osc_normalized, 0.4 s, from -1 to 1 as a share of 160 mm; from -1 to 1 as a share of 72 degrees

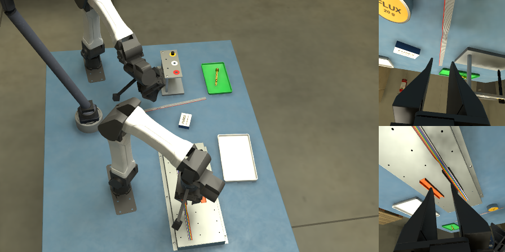R 242 -462 111, 13 31 -94, -91 41 1, 28. L 243 12 73, 59 -4 -81, 6 100 0, 28. Camera -22 -1095 1384, 22 57 -79, 96 -27 7

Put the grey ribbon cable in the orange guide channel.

[0.103, 0.417, 0.026, 0.053, -0.035, -0.051, 0.25, 0.004, 0.333, 0.248, -0.017, 0.010, -0.041, 0.24]
